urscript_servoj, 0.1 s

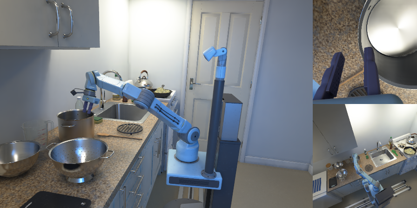R joints -39 51 -76 55 30 119 67, 674 169 193, 17 30 -94, 86 -51 -1, 31. Torso joints 396. Base. Camera 169 1318 558, 8 -96 -25, -99 -9 4
servoj([-0.6731, 0.8852, -1.3296, 0.9684, 0.5163, 2.0801, 1.1762])
rq_move(144)
set_torso([0.396])
set_base([0.000, 0.000, 0.0000])

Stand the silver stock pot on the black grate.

servoj([-0.7016, 0.8961, -1.3319, 1.0532, 0.5512, 2.0162, 1.1570])
